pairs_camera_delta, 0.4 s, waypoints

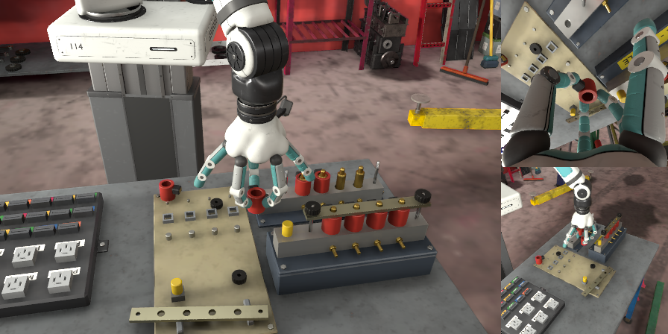R 9 42 787, 0 82 58, 8 58 -81, 39, tips 0 -26 146, 99 -33 140, 16 23 146, -16 22 146, -96 -31 142. Camera 1477, 1 -82 -58

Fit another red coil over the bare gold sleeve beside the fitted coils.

position x=+81 y=-47 z=+41 rotation rx=+0.1 ry=-0.5 rz=-0.1 grip=-15 thumb thumb_x=+0 thumb_y=+6 thumb_z=-3 index index_x=-9 index_y=+3 index_z=+4 middle middle_x=-4 middle_y=-6 middle_z=-3 ring ring_x=+5 ring_y=-5 ring_z=-3 little little_x=+6 little_y=+3 little_z=+3
